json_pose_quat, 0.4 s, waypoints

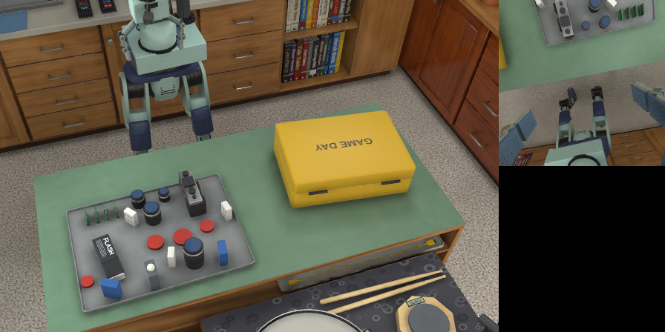R 454 -106 1329, 0 0 -100, 0 -100 0, 138. Base. Camera 1758 -373 2294, -62 27 -74, 38 92 2
{"arm": {"position": [0.454, -0.106, 1.329], "rotation": [0.000, -1.000, 0.000, 0.000], "gripper": 0.138}, "base": [0.000, 0.000, 0.000]}

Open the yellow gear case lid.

{"base": [0.039, 0.058, -0.030]}
